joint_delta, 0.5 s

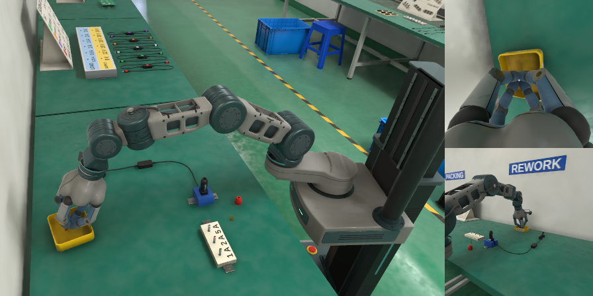R joints 8 -28 54 49 4 53 -136, 820 167 840, 40 9 -91, -81 50 -30, 3, tips 0 -10 158, 11 0 158, 0 12 158, -11 0 158. Torso joints 474. Base. Camera 565 812 1543, -14 -80 -58, -99 11 9

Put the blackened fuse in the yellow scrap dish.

R500500500500500499500516t500491500i508500500m500507500r493500500 B500500500
